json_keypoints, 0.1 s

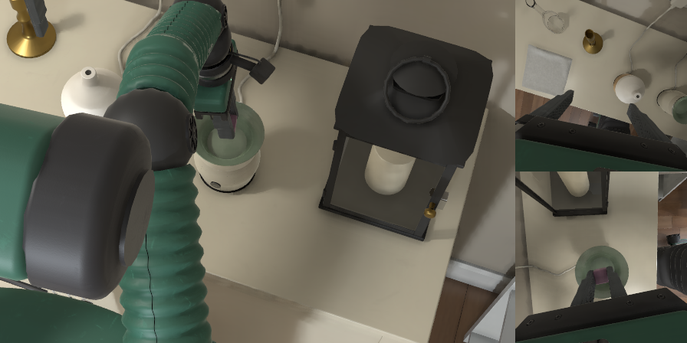R 562 -117 956, 1 -14 -99, -100 -10 0, 25. L 579 228 1083, 0 0 -100, 0 -100 0, 110. Camera -84 -292 2109, 44 8 -89, 24 -97 2
{"right": {"points": [560.5, -99.8, 1075.0, 584.3, -114.4, 956.2, 539.4, -118.9, 956.3]}, "left": {"points": [579.5, 227.9, 1202.8, 579.2, 162.8, 1082.8, 579.2, 292.8, 1082.7]}}

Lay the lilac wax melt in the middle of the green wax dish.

{"right": {"points": [560.4, -99.8, 1068.9, 580.5, -114.7, 950.1, 543.4, -118.5, 950.2]}, "left": {"points": [579.1, 227.9, 1203.0, 579.0, 162.9, 1083.0, 579.0, 292.9, 1083.0]}}
